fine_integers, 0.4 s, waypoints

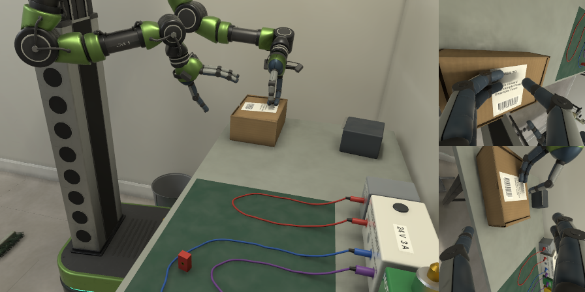R 409 -99 149, 78 15 -60, 62 -15 77, 126, tips 0 -75 145, 12 74 147, -12 74 147. L 575 -16 110, -5 -50 -87, -15 -85 50, 31, tips 0 26 146, 12 -22 146, -12 -22 146. Base. Camera 552 -1146 504, -12 88 -45, 99 14 2
40922,-9938,14937,18082,16653,10405,12610,0,-7490,14533,1152,7445,14660,-1152,7396,14675,57528,-1613,10989,26084,-2147,-118,3081,0,2584,14564,1152,-2195,14581,-1151,-2218,14567,0,0,0

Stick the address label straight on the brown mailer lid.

41002,-9891,14916,18080,16655,10395,12610,0,-7475,14529,1152,7435,14668,-1152,7343,14632,57644,-695,12314,26087,-2131,-143,3435,0,2609,14569,1152,-2528,14665,-1151,-2575,14712,0,-6,2
